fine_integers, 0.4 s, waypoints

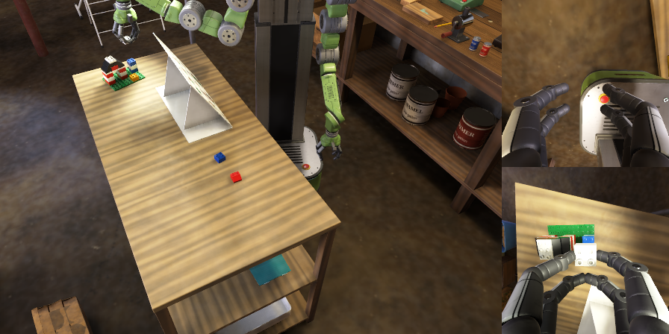R -15 -716 975, 2 -13 -99, -62 77 -11, 25, tips 19 -20 146, 18 21 146, -18 4 140, -18 -6 141. L 249 206 443, 0 0 -100, 0 -100 0, 49, tips 18 33 146, 18 -33 146, -18 -33 146, -18 33 146. Base. Camera 1634 -224 1865, -68 2 -73, 5 100 -2
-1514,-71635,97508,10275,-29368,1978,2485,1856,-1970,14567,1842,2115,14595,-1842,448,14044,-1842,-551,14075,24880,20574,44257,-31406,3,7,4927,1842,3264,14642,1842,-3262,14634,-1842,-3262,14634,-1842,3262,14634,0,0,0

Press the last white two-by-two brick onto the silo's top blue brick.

-1267,-71877,91022,10277,-29368,1970,993,1855,835,13242,1842,-1985,12295,-1842,-1667,12779,-1842,1600,12812,24881,20581,44243,-31409,1,12,4975,1842,3288,14647,1842,-3327,14612,-1842,-3327,14612,-1842,3328,14611,-24,-9,0
